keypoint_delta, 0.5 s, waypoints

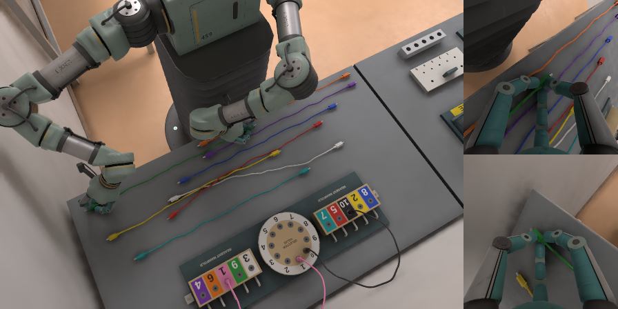R -423 1033 215, -54 79 -30, 70 61 38, 13, tips 0 -16 146, 13 5 145, -12 5 145. L 54 1034 478, 54 79 30, 69 -62 37, 11, tips 0 16 146, 12 -4 145, -12 -4 145. Base. Camera 1868, 0 94 35, 100 0 0

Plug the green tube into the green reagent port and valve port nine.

R499502500496497498506506504t500500500i501508503m497506503 L501504500493507496509493504t500499500i482507489m518507489 B500500500
